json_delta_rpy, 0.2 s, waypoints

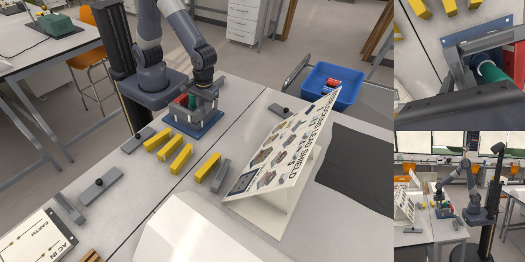R 429 -72 91, -1 0 -100, -100 0 1, 25. Base. Camera 820 -595 644, -44 54 -72, 79 61 -3

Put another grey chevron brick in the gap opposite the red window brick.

{"arm": {"position": {"x": -1.7, "y": 2.0, "z": -9.6}, "rotation": {"roll": 0.0, "pitch": -0.1, "yaw": 0.0}, "grip": 0.00}, "base": {"forward": 0.1, "left": 0.0, "turn_left": 0.0}}
